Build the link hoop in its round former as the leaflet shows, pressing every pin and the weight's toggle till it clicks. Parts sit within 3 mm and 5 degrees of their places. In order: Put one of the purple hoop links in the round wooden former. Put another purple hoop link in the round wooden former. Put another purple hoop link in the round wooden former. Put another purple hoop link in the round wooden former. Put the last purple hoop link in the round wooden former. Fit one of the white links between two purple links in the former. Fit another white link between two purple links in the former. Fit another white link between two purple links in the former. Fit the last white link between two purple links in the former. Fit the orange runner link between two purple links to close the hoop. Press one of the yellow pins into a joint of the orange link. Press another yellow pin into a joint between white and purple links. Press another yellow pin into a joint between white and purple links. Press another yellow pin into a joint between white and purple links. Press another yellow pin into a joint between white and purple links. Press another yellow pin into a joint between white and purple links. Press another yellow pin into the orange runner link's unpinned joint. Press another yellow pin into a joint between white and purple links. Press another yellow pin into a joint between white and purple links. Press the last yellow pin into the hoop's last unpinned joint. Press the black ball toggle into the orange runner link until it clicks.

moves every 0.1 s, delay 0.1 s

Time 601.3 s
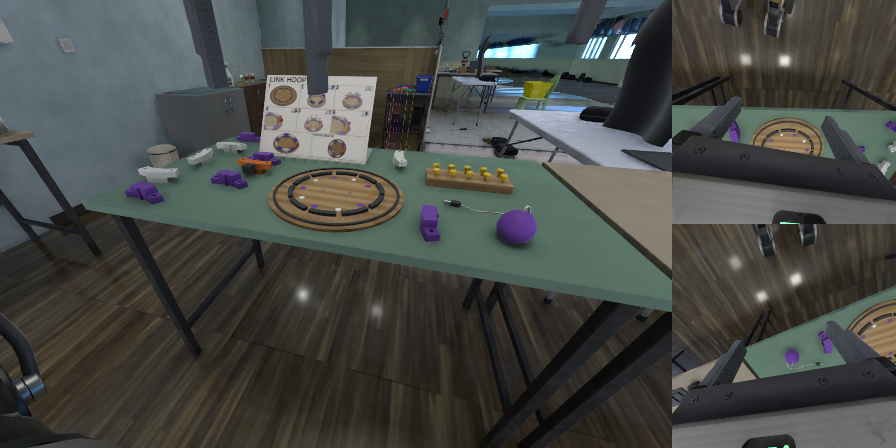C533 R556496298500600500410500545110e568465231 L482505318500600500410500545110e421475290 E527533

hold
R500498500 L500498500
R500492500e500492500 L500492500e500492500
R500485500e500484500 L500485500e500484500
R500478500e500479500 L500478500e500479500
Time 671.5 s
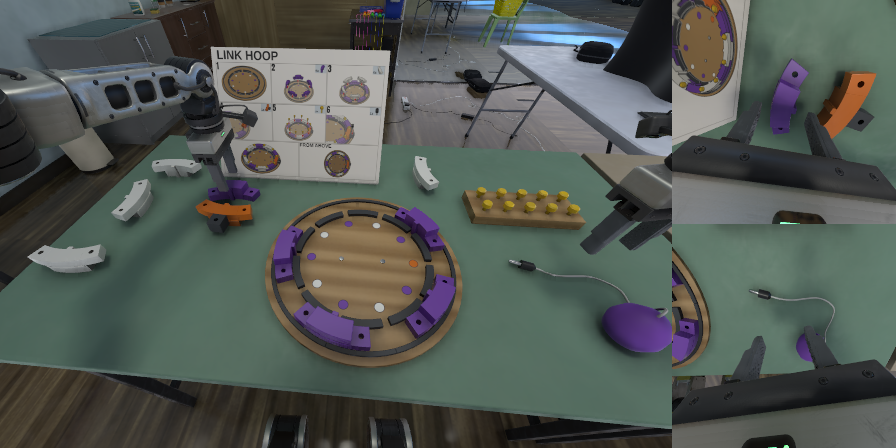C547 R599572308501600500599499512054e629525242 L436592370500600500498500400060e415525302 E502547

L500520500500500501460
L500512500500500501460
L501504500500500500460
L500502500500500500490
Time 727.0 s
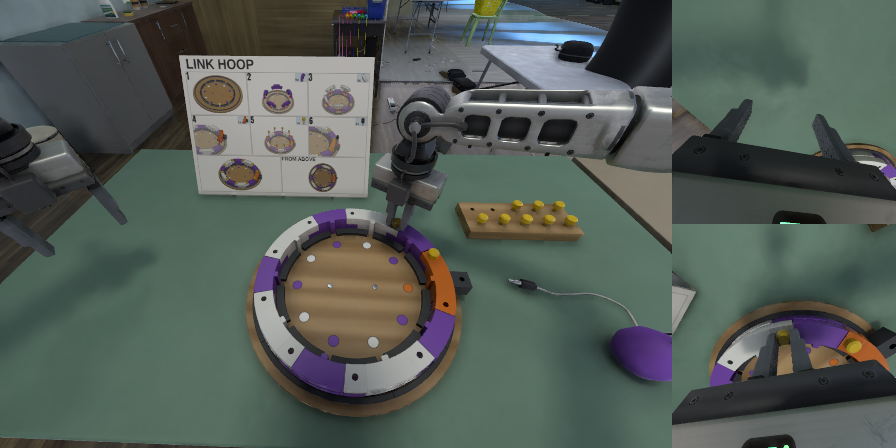C547 R529590336500600500582500443017e589525297 L404572312501600500574500568083e372521248 E502547

hold
hold
R501498501
R505494502
R512490503
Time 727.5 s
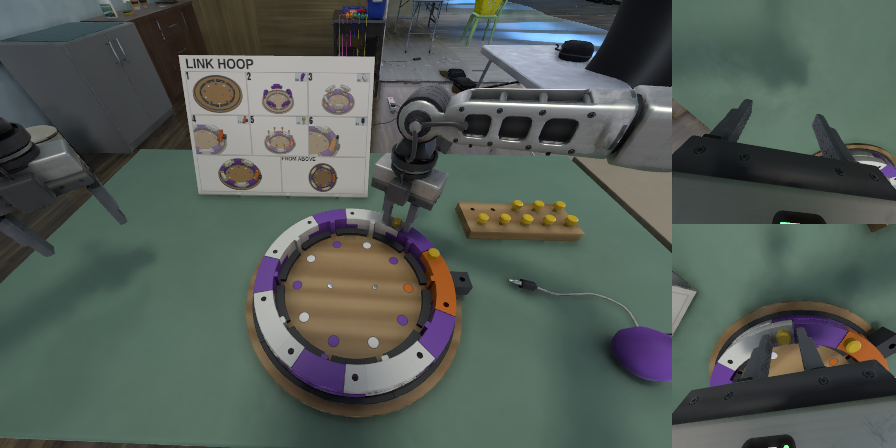C547 R530590336500600500582500443034e590524297 L404572312501600500574500568083e372521248 E502547

R529492506
R546497510
R559500513
R563501515e527500480
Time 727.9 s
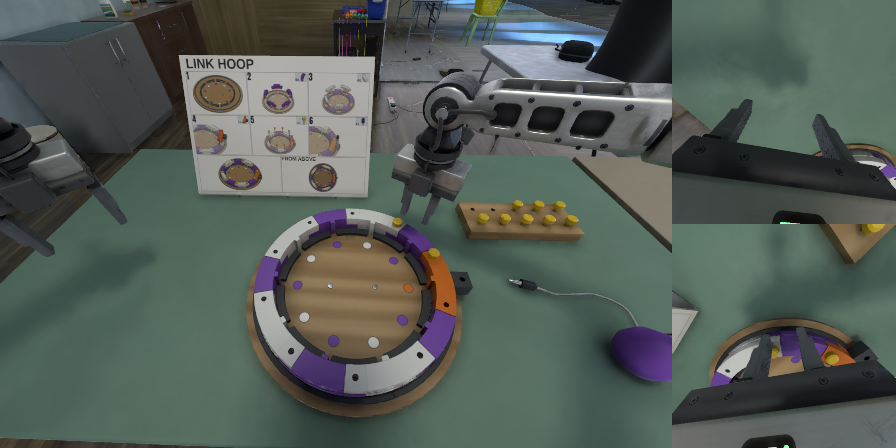C547 R541587339500600501582500443034e597523293 L404572312501600500574500568083e372521248 E502547

R565500515e523498481
R565500515
R564500514
R562499514
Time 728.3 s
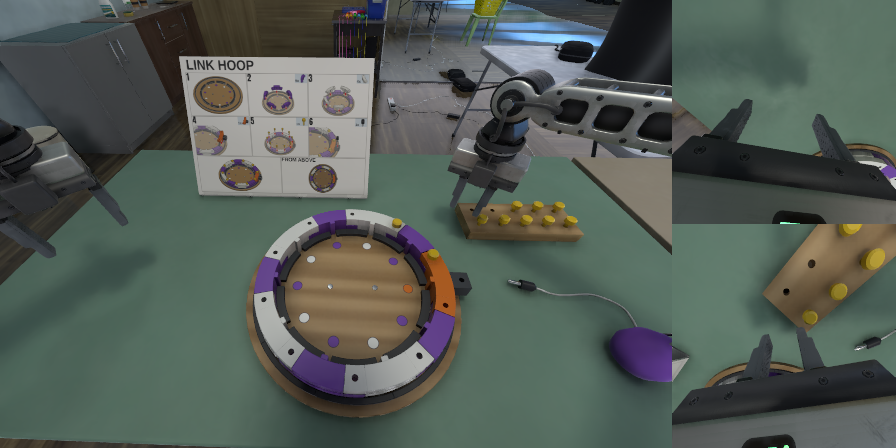C547 R568587345500600500582500443034e607524285 L404572312501600500574500568083e372521248 E502547

R555500512
R546501511
R533501508
R521500505
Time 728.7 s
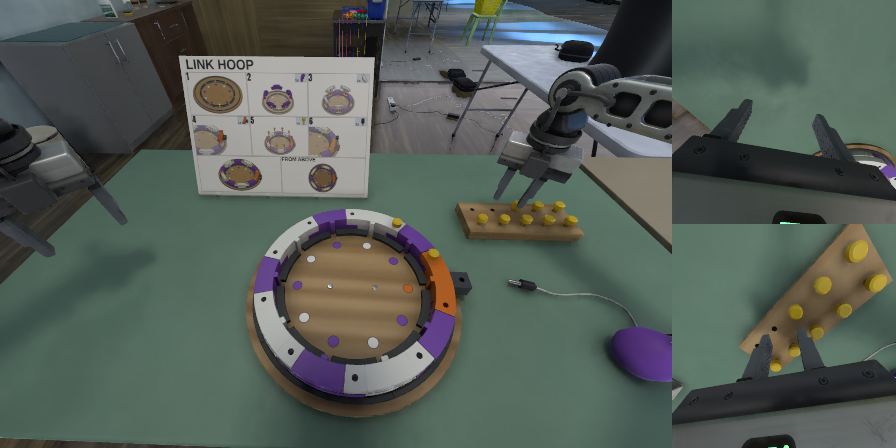C547 R592587351500600500582500443034e611525281 L404572312501600500574500568083e371521248 E502547

R510499503
hold
R500500500
hold
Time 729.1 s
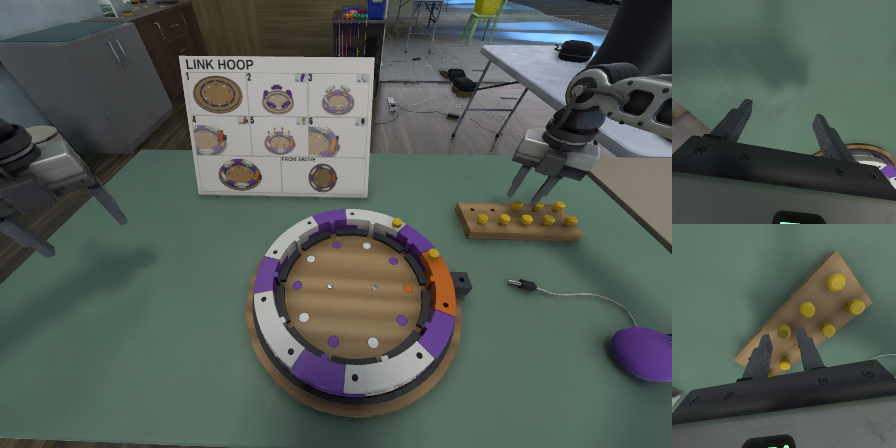C547 R598587352500600500582500443034e611525281 L404572312501600500574500568083e372521248 E502547

R500502500499500500500
R500509500
R499516499
R499514499
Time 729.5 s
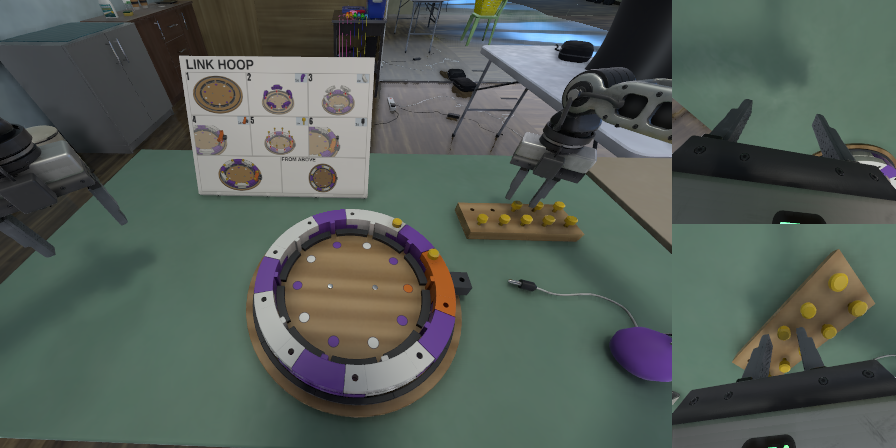C547 R598590352500600499582500443034e610526282 L404572312501600500574500568083e372521248 E502547

R499507499500500500466
R500502500
hold
hold
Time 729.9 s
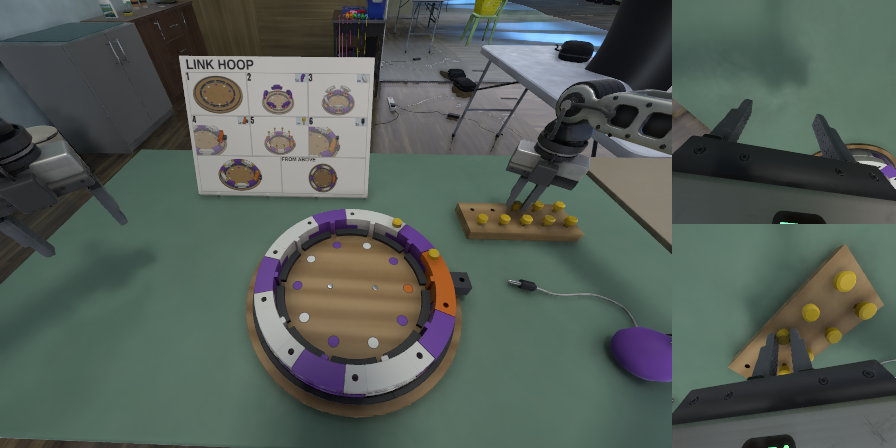C547 R598592352500600499582500443017e610528282 L404572312501600500574500568083e372521248 E502547

R500499500
R500490500
R499479500
R492468500
R482465499
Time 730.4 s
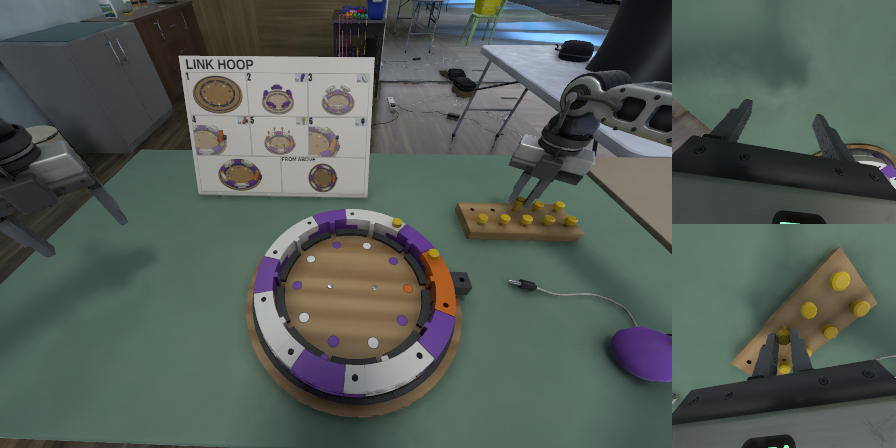C547 R597588352500600500582500443017e610526281 L404572312500600500574500568083e371521248 E502547

R461476497e494485505
R442490495e489492511
R432498494e485496514
R431500494e480497518
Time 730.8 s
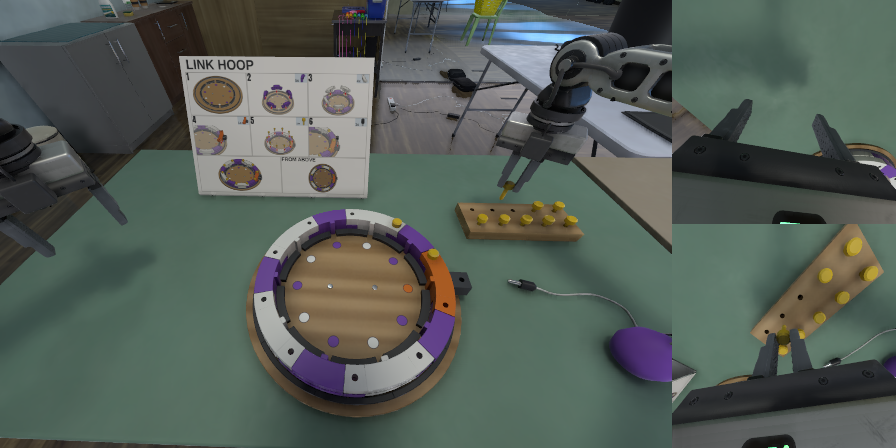C547 R582578351500600500582500443017e608521283 L404572312500600500574500568083e372521248 E502547

R431501494
R431500494
R431500494
R431500494
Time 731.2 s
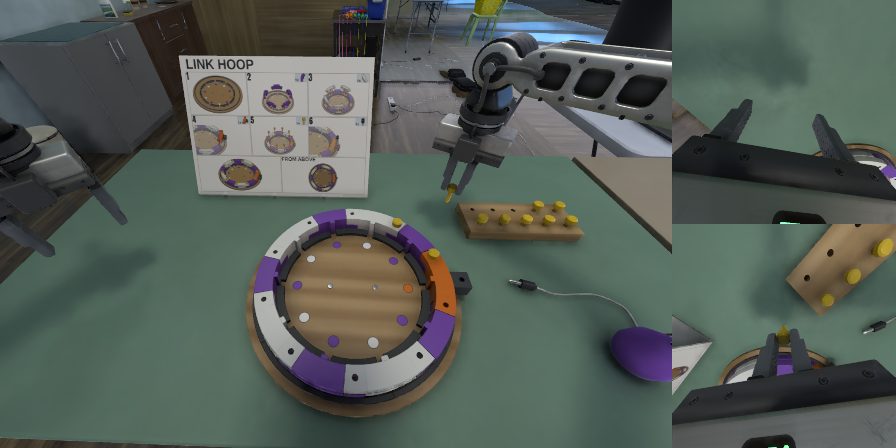C547 R553578348501600499582499443017e598520292 L404572312500600500574500568083e372521248 E502547

R431500494
R433500494
R441500494
R451501496
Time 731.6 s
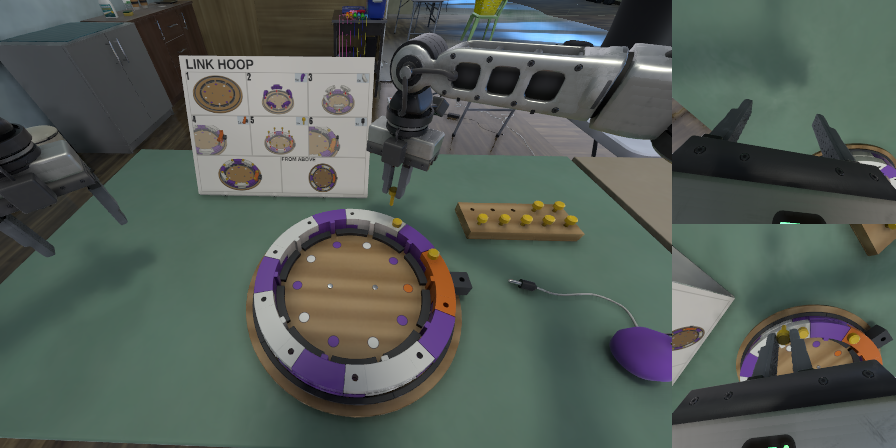C547 R524578345501600499582499443017e580520301 L404572312500600500574500568083e372521248 E502547

R467504497
R481507499
R493505500
R498502500
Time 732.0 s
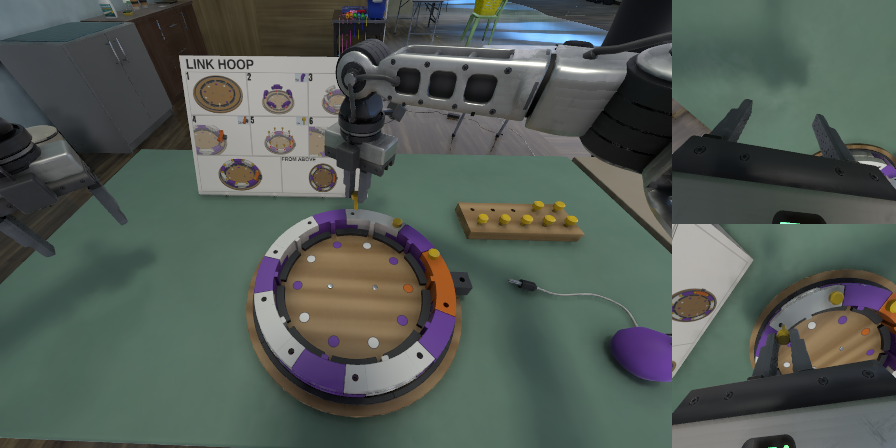C547 R508580343500600499582499443017e568521304 L404572312500600500574500568083e372521248 E502547

hold
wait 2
R500502500
R500505500
R500512501
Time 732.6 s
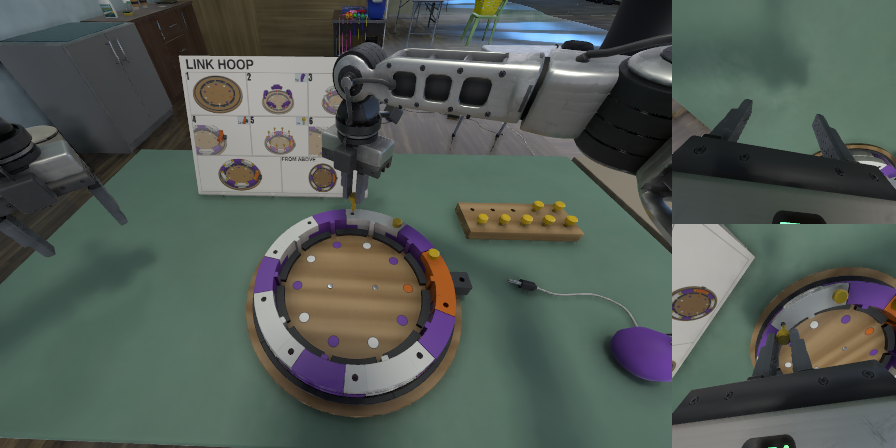C547 R508581343500600499582500443017e568521304 L404572312501600500574500568083e372521248 E502547

R500518501
R500519500
R500517500
R500518500
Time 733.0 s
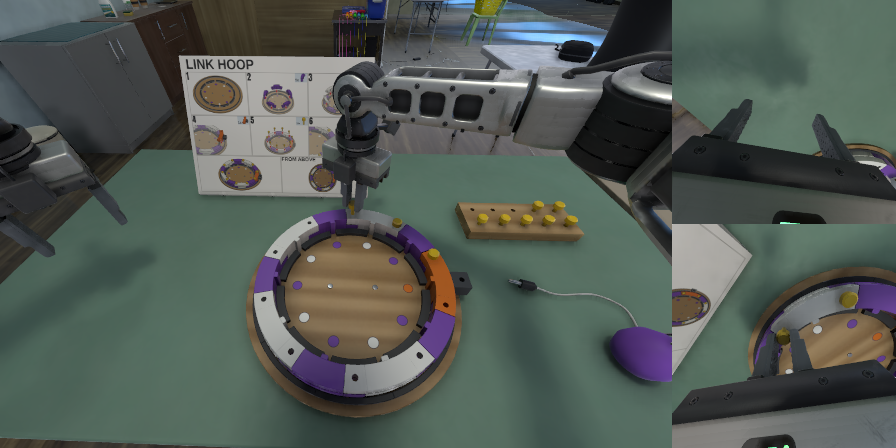C547 R508586344500600499582500443017e568524305 L404572312501600500574500568083e372521248 E502547

R500518500
R500515500
hold
hold
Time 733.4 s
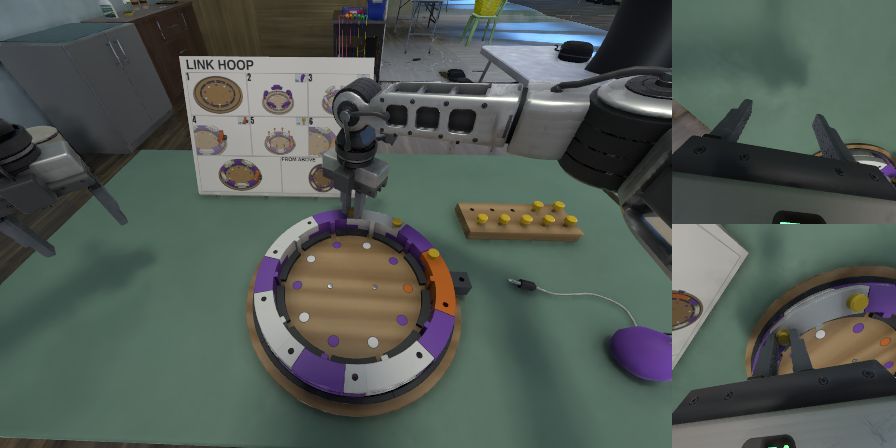C547 R507590344500600500582500443017e567526305 L404572312500600500574500568083e371521248 E502547

R500503500
R500500500500500500517
R500499500
hold
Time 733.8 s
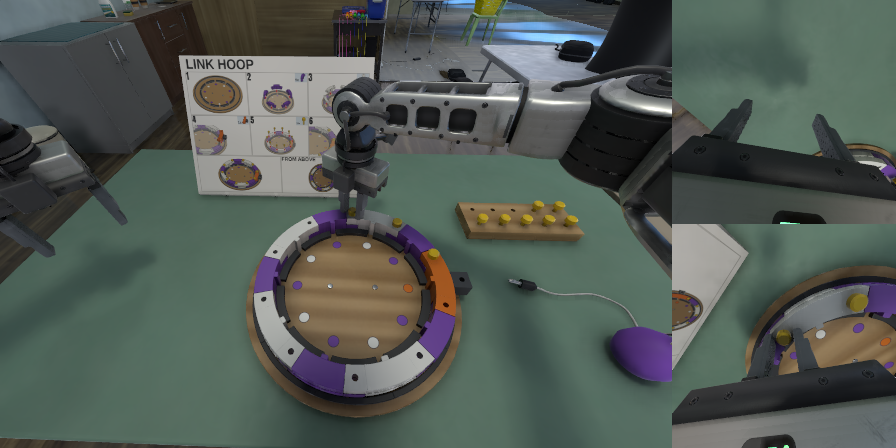C547 R507590343500600500582500443034e567526305 L404572312501600500574500568083e372521248 E502547

hold
R501498500
R506494500e505493499
R514490499
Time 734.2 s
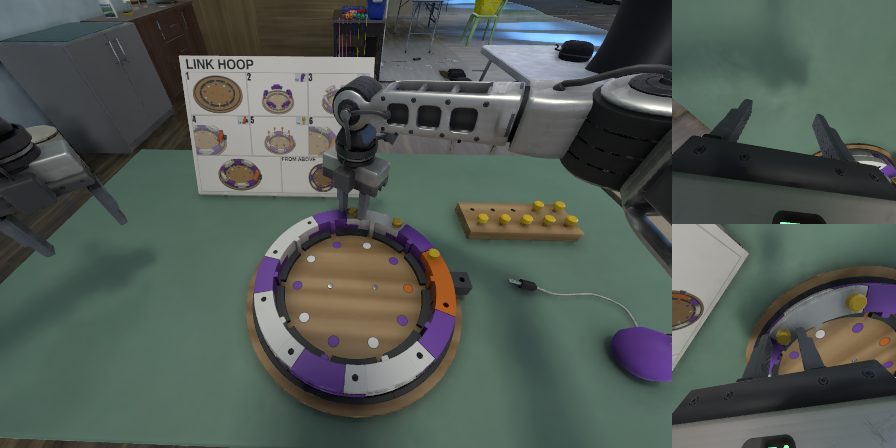C547 R508590343500600500582500443034e568526305 L404572312501600500574500568083e372521248 E502547

R532492499
R549497498
R561500498499499500500
R566500498
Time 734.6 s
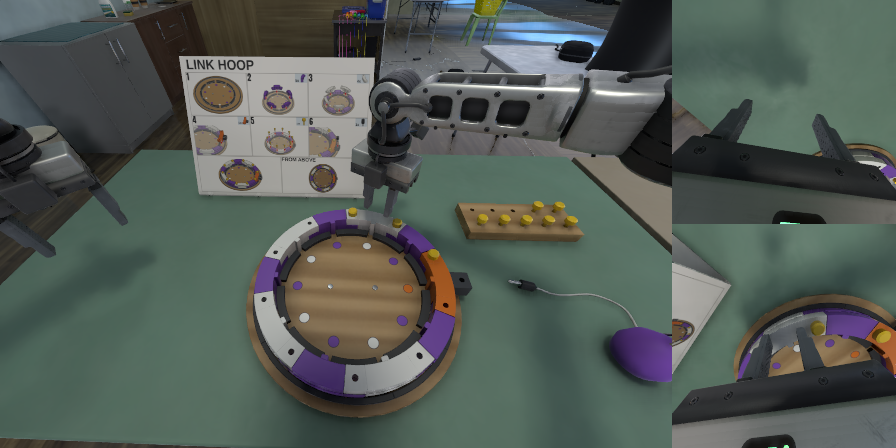C547 R524587343500600500582500443034e579523302 L404572312501600500574500568083e371521248 E502547

R568500498
R568500497500500500500
R567500497
R567500498500499500500
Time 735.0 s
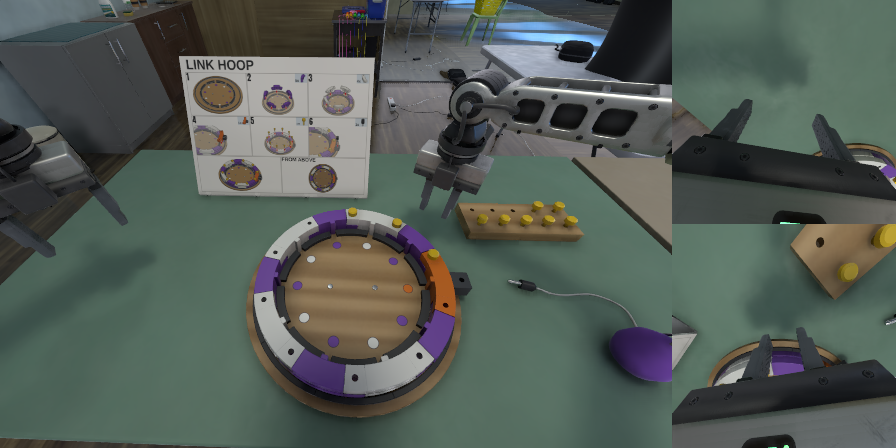C547 R556587342500600500583500444034e603524288 L404572312501600500574500568083e371521248 E502547

R568500498e529499472
R568500497e525498473
R567500497
R565500498
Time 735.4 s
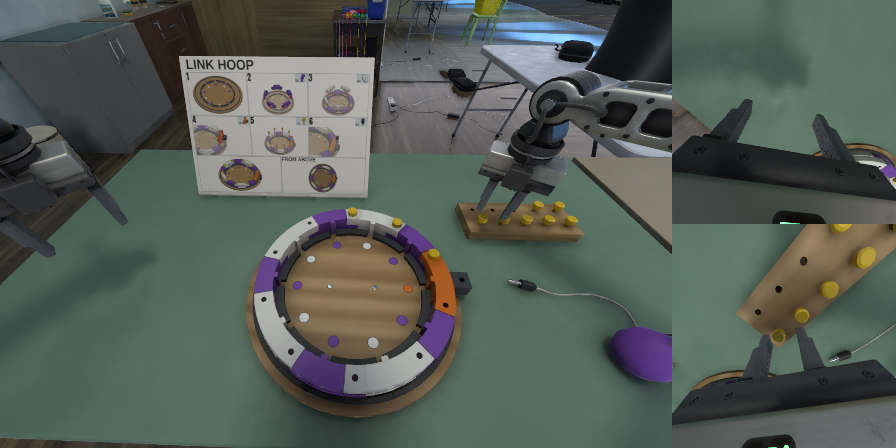C547 R581587341499600500583500444034e613523279 L404572312501600500574500568083e372521248 E502547

R558501498
R549500498500499499500
R535500499
R523500500
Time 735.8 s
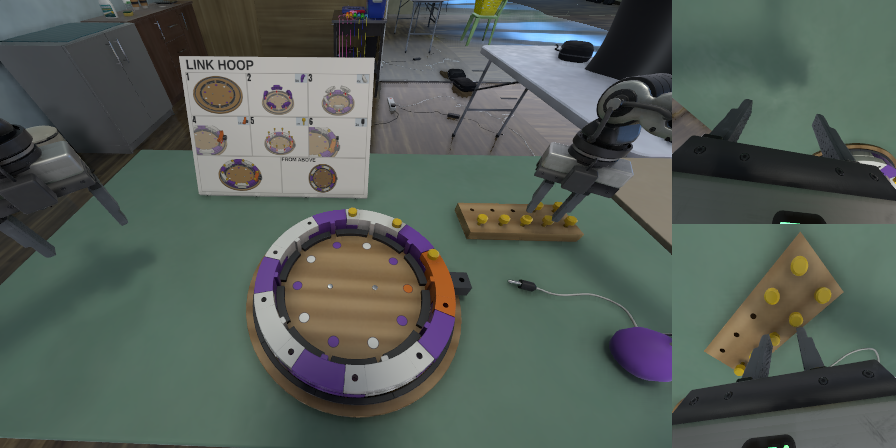C547 R605587341500600500584500445034e618525271 L404572312501600500574500568083e371521248 E502547

R512500500
hold
hold
R499500500
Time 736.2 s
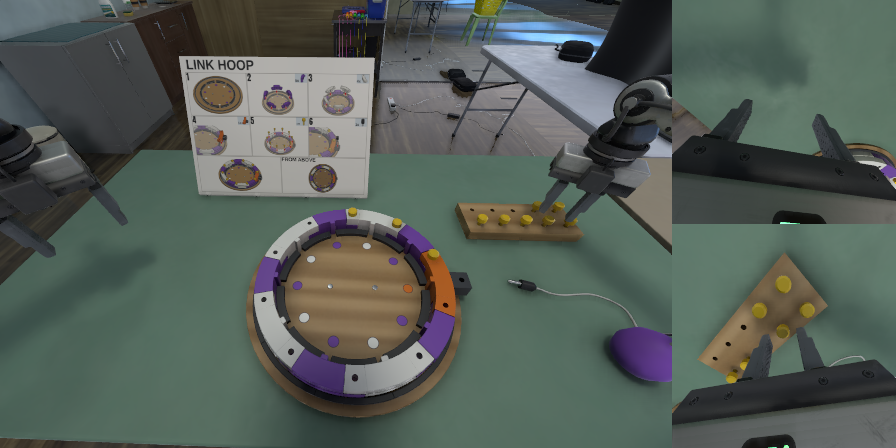C547 R609587341500600500584500445034e619525270 L404572312501600500574500568083e371521248 E502547

R499502500
R499509500
R498516500
R499514500
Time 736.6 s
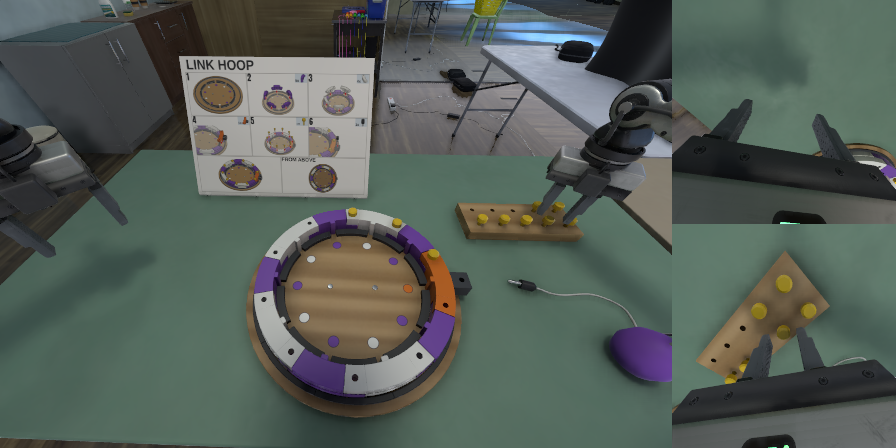C547 R609590341500600500584500445034e619526270 L404572312501600500574500568083e372521248 E502547

R500507500501500500466
R500502500
hold
hold
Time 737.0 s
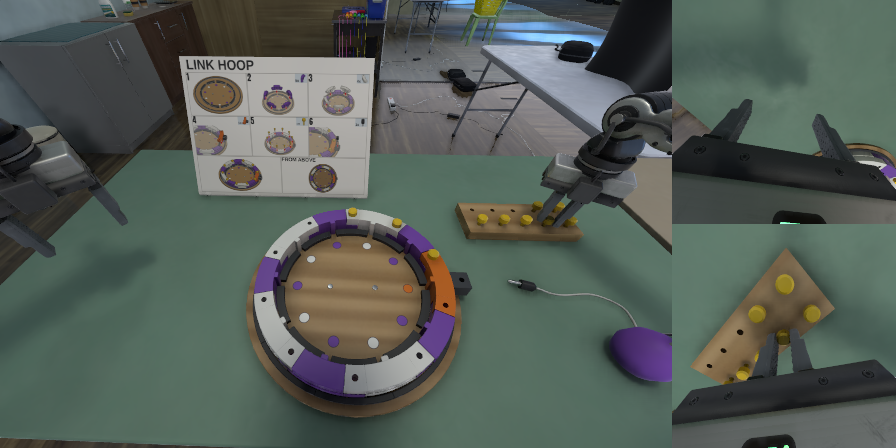C547 R609593341500600501584500445017e619527270 L404572312500600500574500568083e372521248 E502547

R500499500
R500491500
R499480500
R496469500
R489464500
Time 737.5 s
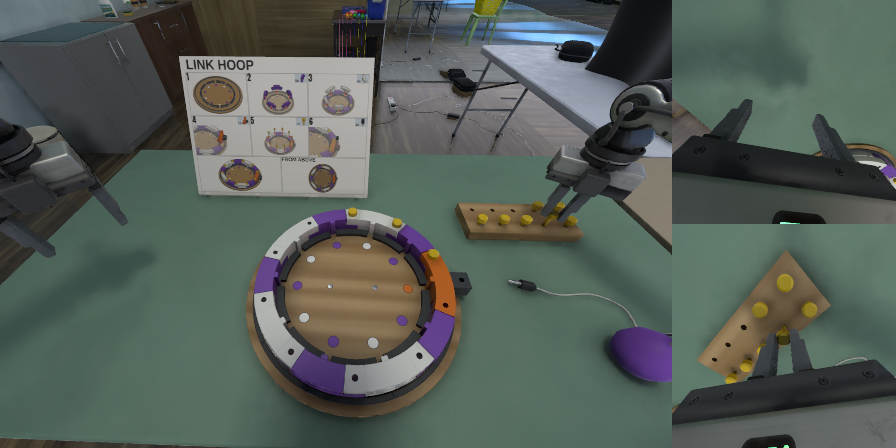C547 R608585340500600501584500445017e620525269 L404572312500600500574500568083e371521248 E502547

R470471500e496487505
R451483499e493490510
R440493499e489493516
R436497499
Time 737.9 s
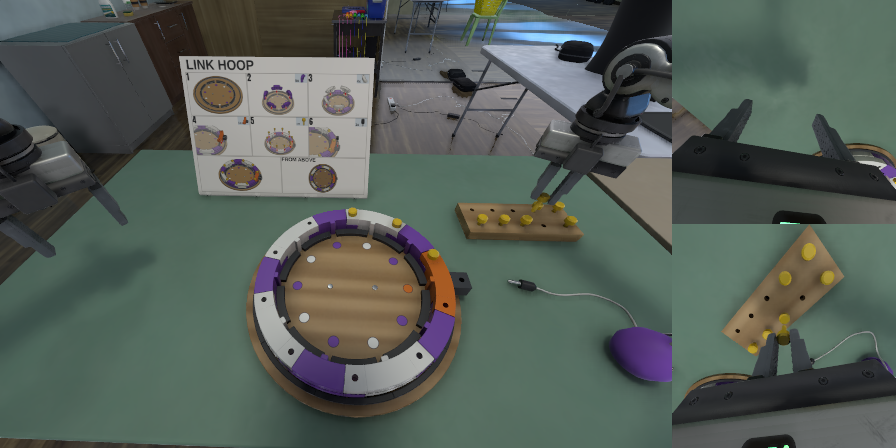C547 R593577340501600501584500445017e618521271 L404572312500600500574500568083e372521248 E502547

R434500498
R433500498
R434500499
R434500499e470494528
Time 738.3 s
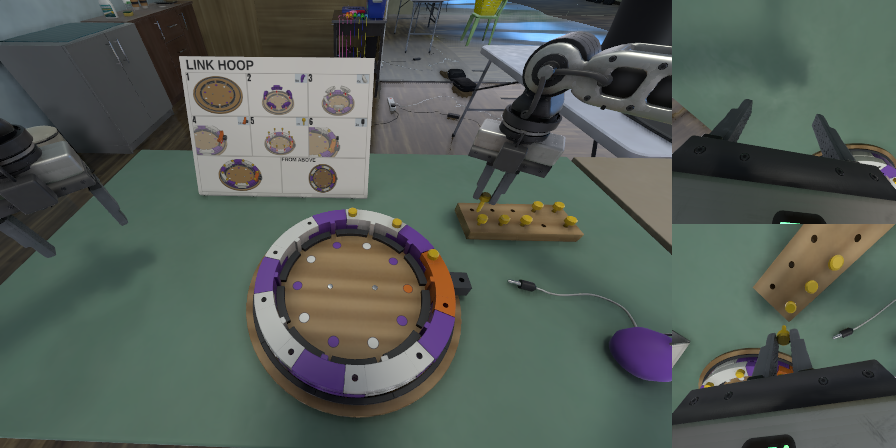C547 R565576339501600501584500445017e611519281 L404572312500600500574500568083e372521248 E502547

R434500498
R435500498
R434500499
R434500499
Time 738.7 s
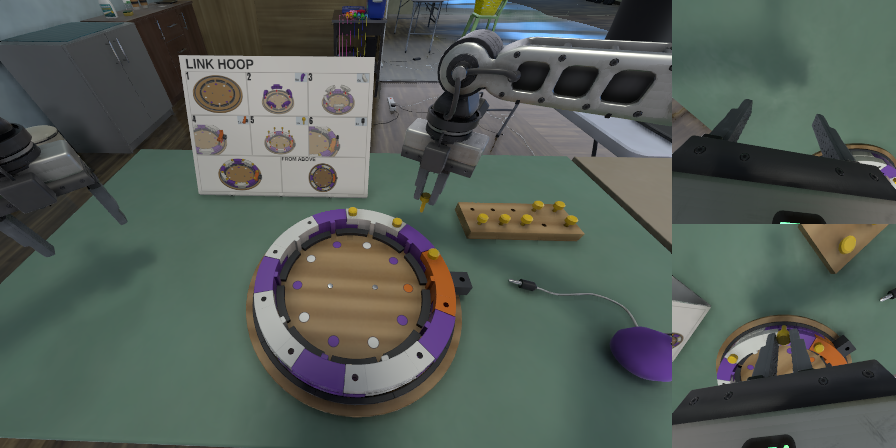C547 R537576338501600500584500445017e596517293 L404572312500600500574500568083e372521248 E502547

R434500499
R435500498
R436500498
R437500499
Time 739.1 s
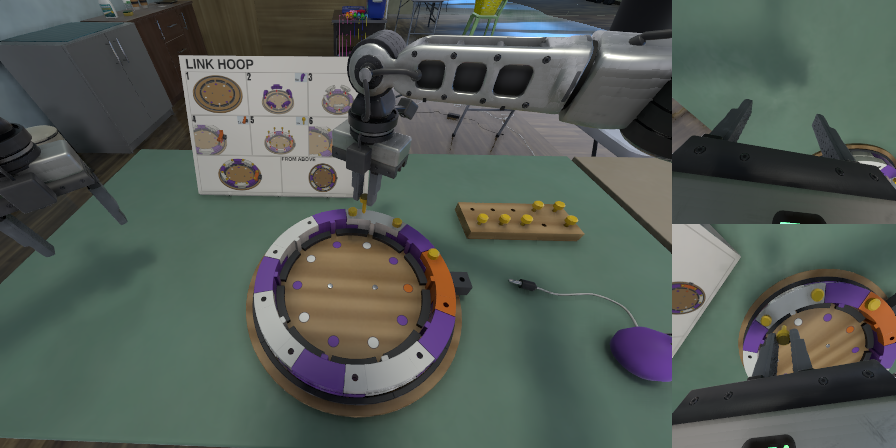C547 R509576338501600500584499445017e575517302 L404572312500600500574500568083e372521248 E502547

R444501499
R454503499
R472508500
R488512500
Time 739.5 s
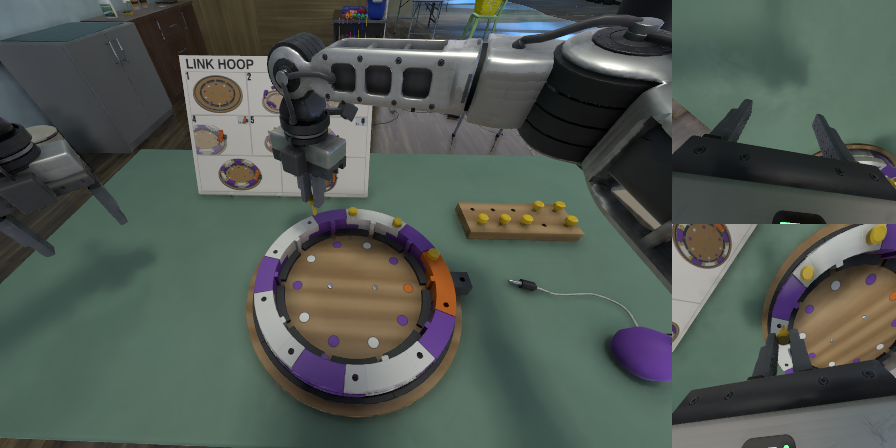C547 R487577337501600500584500445017e553518305 L404572312500600500574500568083e372521248 E502547

R498509500
R500503500
hold
hold
R501502501
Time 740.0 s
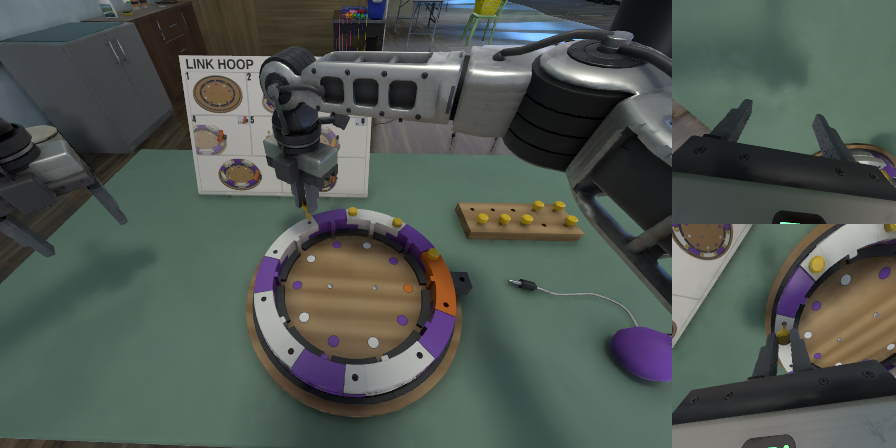C547 R485580337500600500584500445017e550520305 L404572312500600500574500568083e372521248 E502547

R501506501
R501512501
R500518500
R500519500
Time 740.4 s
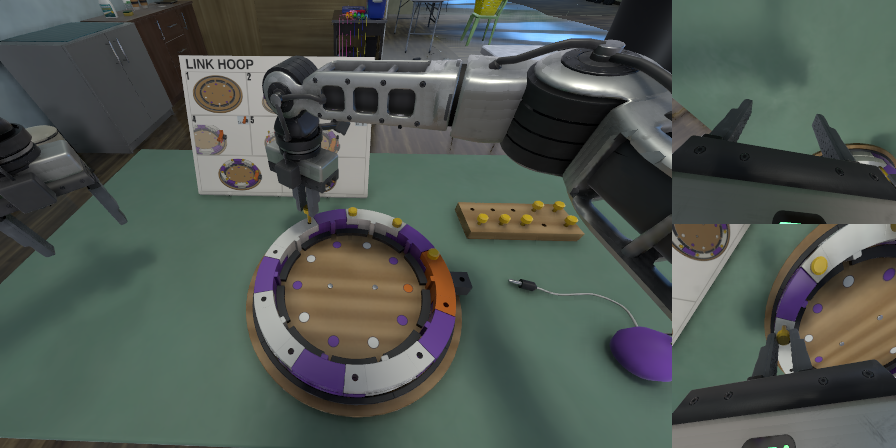C547 R486583337500600500584500445017e550522305 L404572312501600500574500568083e372521248 E502547

R500517500
R500517500
R500517500
R500515500
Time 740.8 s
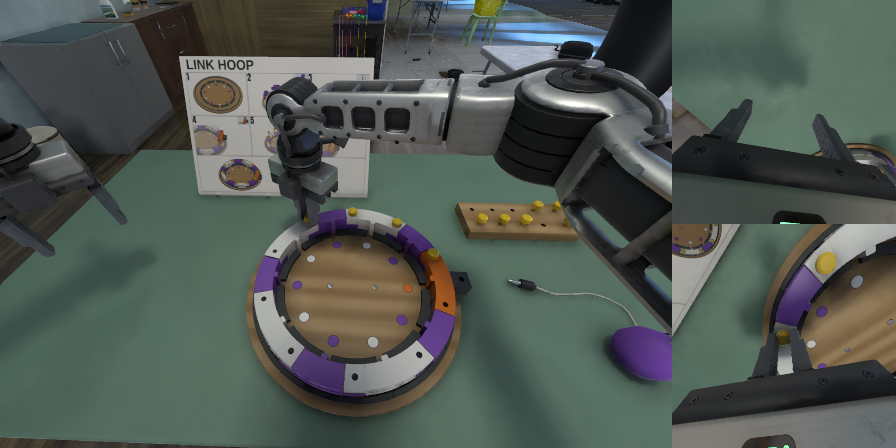C547 R485589337500600501584500445017e550525306 L404572312500600500574500568083e371521248 E502547

hold
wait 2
R501503500
R501500500499500500517
R500499500
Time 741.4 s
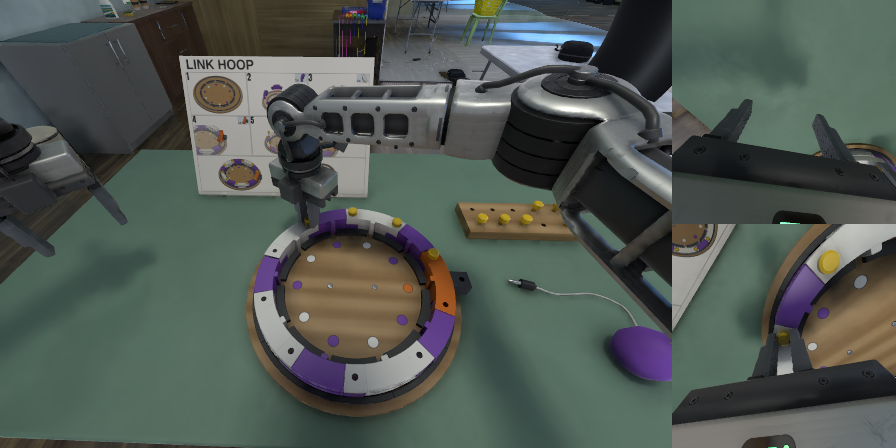C547 R485590337500600501584500445017e550526305 L404572312500600500574500568083e372521248 E502547

R500499500
hold
R501499500
R505494500
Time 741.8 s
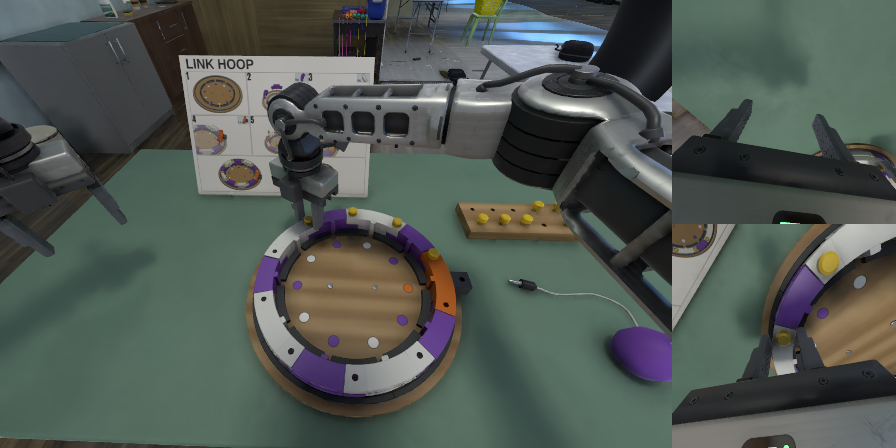C547 R486590337500600500584500445034e550526305 L404572312501600500574500568083e372521248 E502547

R512490501
R529492504500499500500
R546497506500497500500
R558500507500496500500e550493495
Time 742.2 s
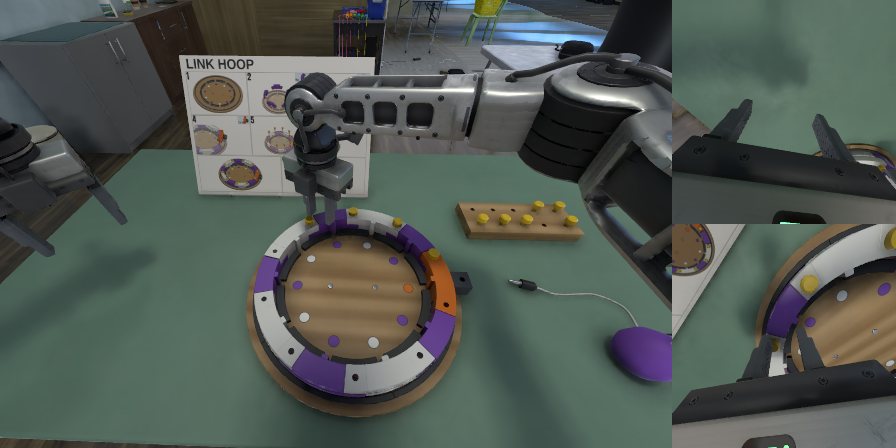C547 R497587339500600500585500447034e561523305 L404572312501600500574500568083e372521248 E502547

R563501506500496500500
R564500507500497500500
R565500507500497500500
R565500507499496500500
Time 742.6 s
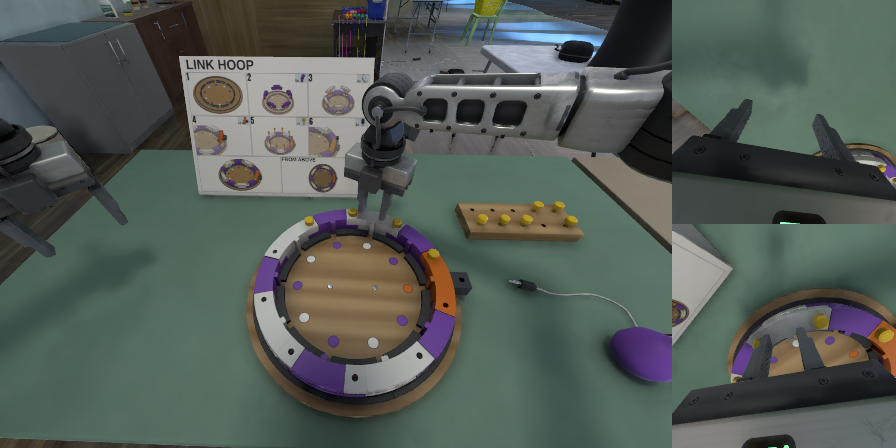C547 R524587342500600501587501451034e583522300 L404572312501600500574500568083e371521248 E502547

R565501507499496500500
R565501507500496500500
R564501507500496499500
R564500507500496499500
